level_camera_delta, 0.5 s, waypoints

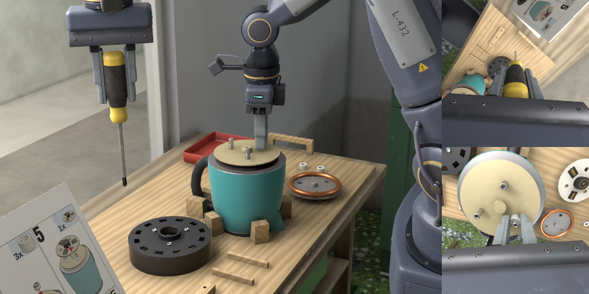R 69 471 1191, 0 100 0, 15 0 99, 17. L -151 274 884, 1 100 -1, -99 1 -11, 29. Base. Camera 652, -1 38 93, 100 2 0

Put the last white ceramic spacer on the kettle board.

R501487500500500500494 L500500500500500500471 B500500500
